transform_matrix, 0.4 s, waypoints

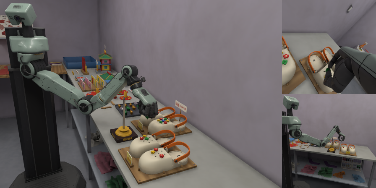R 661 460 174, 0 -1 -100, 97 26 0, 3, tips 22 39 129, 24 69 131, 8 54 77, -13 50 69. Base. Camera 1520 -138 667, -80 51 -33, 53 85 4
matrix: -0.257 0.967 0.003 0.661 0.966 0.257 -0.006 0.460 -0.006 0.001 -1.000 0.174; gripper: 0.003; thumb: 0.022 0.039 0.129; index: 0.024 0.069 0.131; middle: 0.008 0.054 0.077; ring: -0.013 0.050 0.069
base: 0.000 0.000 0.000

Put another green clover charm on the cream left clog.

matrix: -0.257 0.966 0.001 0.662 0.966 0.257 -0.003 0.460 -0.003 0.000 -1.000 0.174; gripper: 0.000; thumb: 0.023 0.043 0.127; index: 0.025 0.065 0.129; middle: 0.008 0.053 0.078
base: 0.083 -0.004 -0.098
